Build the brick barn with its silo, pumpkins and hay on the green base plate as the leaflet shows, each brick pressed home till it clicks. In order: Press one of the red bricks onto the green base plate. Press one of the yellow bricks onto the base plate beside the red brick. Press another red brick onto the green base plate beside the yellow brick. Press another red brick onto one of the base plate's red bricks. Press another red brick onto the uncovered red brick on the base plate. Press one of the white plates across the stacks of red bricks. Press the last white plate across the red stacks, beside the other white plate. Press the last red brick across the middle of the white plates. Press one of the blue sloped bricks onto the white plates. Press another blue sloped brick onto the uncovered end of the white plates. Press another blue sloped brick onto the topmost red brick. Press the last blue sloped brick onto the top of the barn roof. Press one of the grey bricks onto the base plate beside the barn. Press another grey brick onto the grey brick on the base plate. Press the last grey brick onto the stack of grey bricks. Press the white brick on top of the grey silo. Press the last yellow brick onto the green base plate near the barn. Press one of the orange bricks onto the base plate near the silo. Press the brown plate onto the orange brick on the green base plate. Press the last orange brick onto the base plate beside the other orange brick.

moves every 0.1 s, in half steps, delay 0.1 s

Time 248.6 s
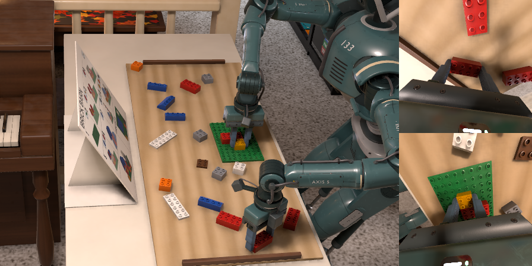C537 R558797637500600500402500481030e568716706 L565797538500600500574500567062e639728535

hold
hold
R500494500 L499498501
R498474504 L500480503
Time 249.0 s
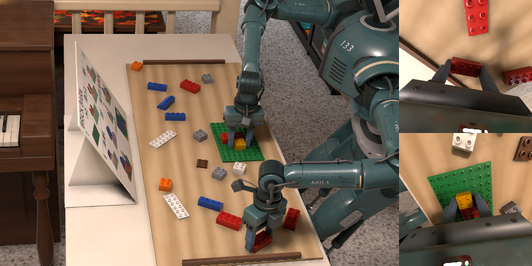C537 R558797637500600500402500481042e568715706 L565797538500600500574500567062e639728535

R494454514500496500500 L498460510
R475450550500486500500 L495448542501506499500
R455456587500476500500 L491450579501514499500
R443468615500468500500 L488460608499520499500
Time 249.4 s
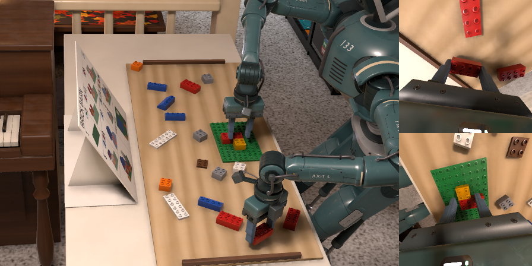C537 R556790641500600500403499477042e567710712 L565791542500600500575500566062e639728535

R439478623501466499506 L488470620500522500500
R438486625501464499500 L488480625500522500500
R437490626501464499500e513496600 L486486627501522499500e433488513
R438496628500464500500 L487492628501524499500
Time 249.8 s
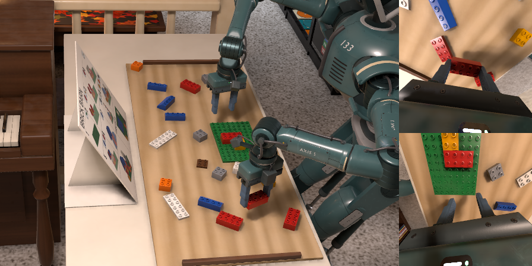C537 R543784666500600500411500455048e567708734 L562784566500600500584501554062e631728536

R438498628500464500500 L486492627500524500500
R439504626501464501500 L487500628501522499500
R438508622501466501500 L486502627503522500500
R444514611503468500500 L488506625503522500500e406496554
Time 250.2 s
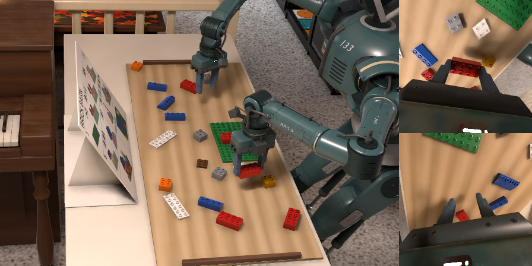C537 R530784692500600499426499433048e571710754 L559782593500600499592500539062e613726541

R452520596501472499500e514516536 L488510623500522500500
R467524568500480500500e508514523 L488516608500520500500
R480524540501488501500 L490520590501516501500
R492518518 L495524559501510501500
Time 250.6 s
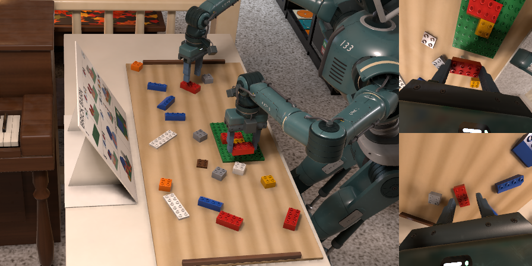C537 R520787712500600499440500420048e574714762 L556784618501600499597500524062e594725553

L497524535501506501500
R499500499500500500500 L498516515
L500506506500502500500
hold
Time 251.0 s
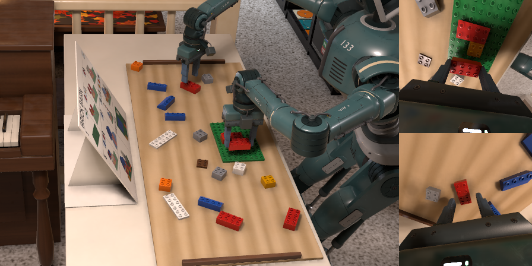C537 R519790715500600500442500419048e574715763 L556788627500600500598500519062e588727559

hold
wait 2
R501500499
L503498500
R501500499
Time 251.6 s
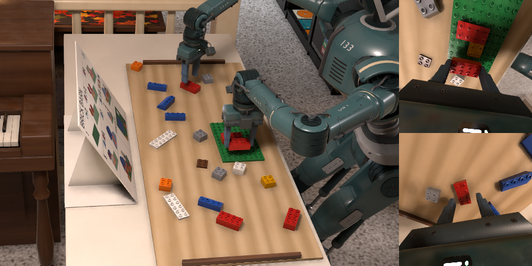C537 R519790714500600500442500419048e574715763 L556788627500600500598500518062e587727559

hold
hold
hold
R504516504500498500500 L497510503
R508530509 L496520504
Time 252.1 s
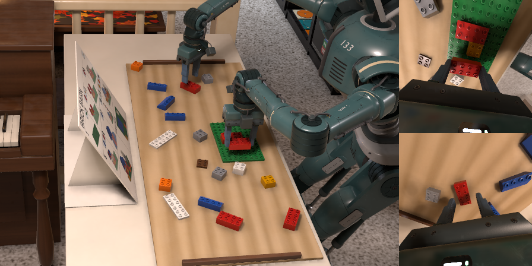C537 R520790714500600500442500419048e574715763 L556788627500600500598500518062e588727559

R507540507 L496530504
R503536503 L497532503
R500526500 L500524503
R500516500 L500512503
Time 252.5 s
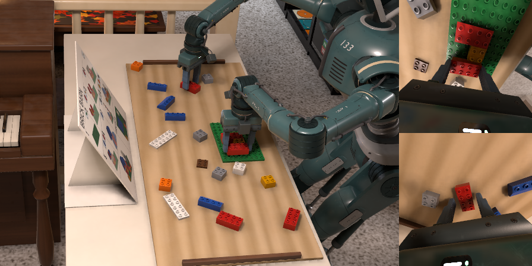C537 R521797715500600500443500418048e574719764 L555794628500600500598500518062e587730560

L501506504
R500502500500500500460 L503504503
R499502499500500500460 L501504501
R499502499500500500460 L499504499501500499500
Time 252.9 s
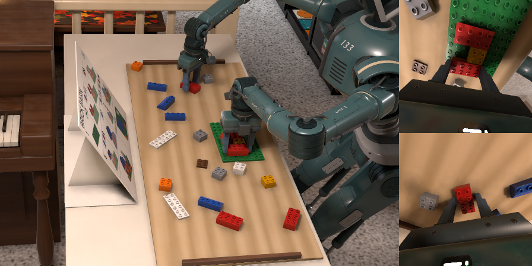C537 R521799715500600500443500418041e573720763 L555795629500600500598501518062e586731561

R500500500500500500463 L497504500
L496508498
L499522499
L501534499
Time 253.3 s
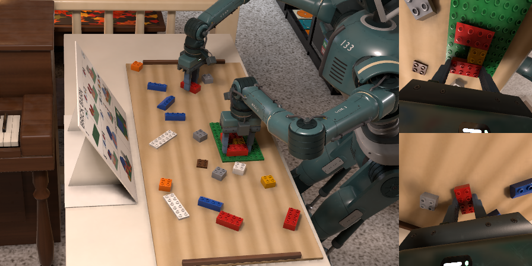C537 R521799715500600500443500418030e573720763 L555795628500600500598500518062e586731561

L503534497
hold
L503530497
hold
hold
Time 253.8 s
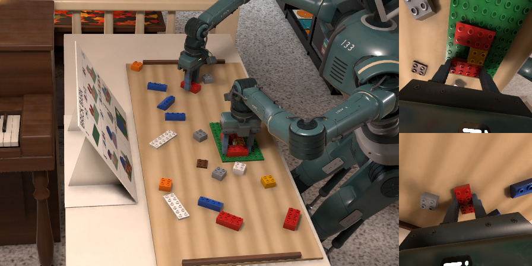C537 R521799716500600500443500418030e573720763 L555796629499600500598501518062e586731561

hold
R496500498
hold
R496502498
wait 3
